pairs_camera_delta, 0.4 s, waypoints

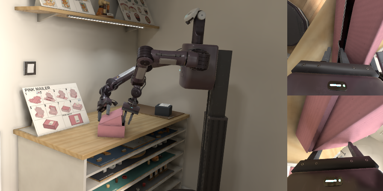R -262 138 1880, 4 77 -64, 65 -50 -57, 85. L -114 172 1879, -32 93 16, -95 -31 -10, 28. Base. Camera 569, 7 -98 -18

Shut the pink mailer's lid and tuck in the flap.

R: position x=+2 y=+13 z=+2 rotation rx=+0.0 ry=+0.0 rz=-0.8 grip=-1 | L: position x=+5 y=-6 z=-1 grip=+1 | base forward=+0 left=+0 turn_left=+0.0
